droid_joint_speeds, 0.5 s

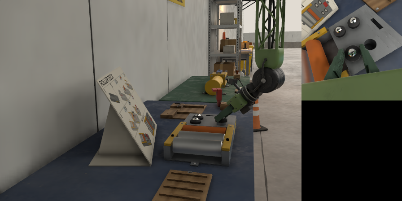R joints 3 44 138 161 49 0, 772 18 67, 71 21 -68, 28 -96 0, 44. Torso joints 694. Base. Camera 4 896 384, 79 -57 -21, -59 -81 -3

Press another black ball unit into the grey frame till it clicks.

[0.00, 0.07, 0.00, 0.02, 0.07, -0.03, 0.66, 0.000, 0.000, 0.000, 0.000]
